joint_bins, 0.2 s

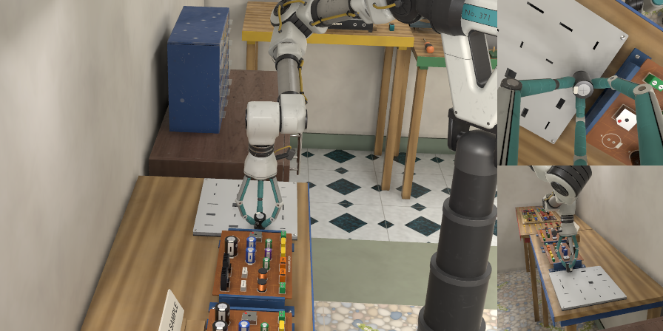R joints -9 72 -33 127 49 -79 3, 283 -415 34, -11 -10 -99, 70 70 -15, 21, tips 0 -14 195, 12 17 200, -14 9 200. Torso joints 523. Base. Camera 1445 789 1033, -61 -65 -45, -74 67 2

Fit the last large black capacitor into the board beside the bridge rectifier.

98 158 135 130 125 183 140 78 128 128 128 128 128 128 128 128 128 128 128 128 128
